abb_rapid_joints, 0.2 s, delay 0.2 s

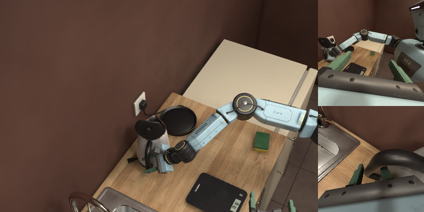R joints 99 39 -120 67 -128 45 49, 708 -407 101, 72 -32 -61, -8 -92 39, 43. L joints 76 23 -29 88 -52 88 -44, 397 45 417, -37 -90 -25, -90 41 -16, 110. Torso joints 302. Camera 864 627 1619, -14 -66 -74, -97 25 -4
T_ROB_R: MoveAbsJ [99.2,39.2,-120.1,66.7,-128.2,44.8,48.8], vmax, fine, tool0;
T_ROB_R: g_MoveTo 42.9;
T_ROB_L: MoveAbsJ [75.9,22.7,-29.4,88.0,-51.6,87.9,-43.8], vmax, fine, tool0;
T_ROB_L: g_MoveTo 110.0;
Set_torso [301.5];

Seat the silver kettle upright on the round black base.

T_ROB_R: MoveAbsJ [99.2,39.3,-120.1,66.9,-128.5,45.1,48.9], vmax, fine, tool0;
T_ROB_R: g_MoveTo 30.7;
T_ROB_L: MoveAbsJ [75.9,22.7,-29.4,88.0,-51.6,87.9,-43.7], vmax, fine, tool0;
